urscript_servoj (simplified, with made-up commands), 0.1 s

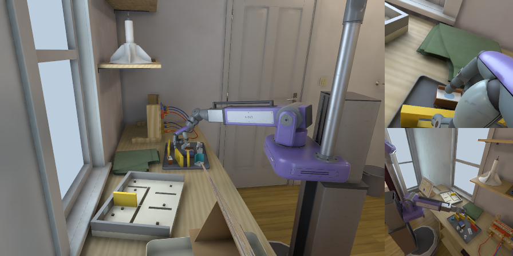R joints 35 81 90 41 -67 -46, 616 -226 917, -3 34 -94, 99 11 1, 17, tips 15 22 122, 16 73 123, 6 36 87, -9 31 79, -18 32 70. Torso joints 692. Base. Camera 424 1119 1471, 8 -95 -30, -100 -9 1
servoj([0.6058, 1.4079, 0.090, 0.7200, -1.1629, -0.8112])
rq_move(208)
set_thumb([0.015, 0.022, 0.122])
set_index([0.016, 0.073, 0.123])
set_middle([0.006, 0.036, 0.087])
set_ring([-0.009, 0.031, 0.079])
set_little([-0.018, 0.032, 0.070])
set_torso([0.692])
set_base([0.000, 0.000, 0.0000])

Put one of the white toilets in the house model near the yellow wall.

servoj([0.6894, 1.3969, 0.088, 0.7198, -1.1199, -0.7384])
rq_move(207)
set_ring([-0.008, 0.031, 0.078])
set_little([-0.018, 0.032, 0.071])
set_base([0.000, 0.000, 0.0001])
